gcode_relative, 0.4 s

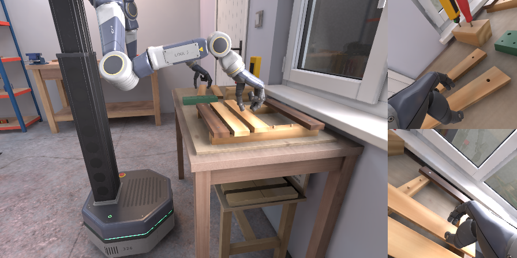R 533 -388 858, 2 3 -100, 100 -1 2, 23, tips 15 27 124, 24 65 126, 6 65 126, -10 40 66, -21 39 60. L 491 240 814, 0 0 -100, -98 22 0, 60, tips 15 -9 125, 24 -84 125, 6 -84 126, -10 -40 66, -22 -39 60. Base. Camera 249 -1036 1065, 13 91 -39, 99 -15 -2

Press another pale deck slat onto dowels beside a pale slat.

T1 G91 G1 X-1.4 Y-63.3 Z-11.6 A0.0 B0.0 C0.0 S5.2
T1 M100 (thumb) 1.0 11.2 -3.0
T1 M100 (index) -1.0 -5.7 -2.0
T1 M100 (middle) 0.0 -10.3 -2.9
T1 M100 (ring) 0.1 0.0 -2.1
T1 M100 (little) -0.3 0.0 -2.1
T2 G91 G1 X0.0 Y-0.4 Z0.1 A0.0 B0.0 C0.0 S60.7
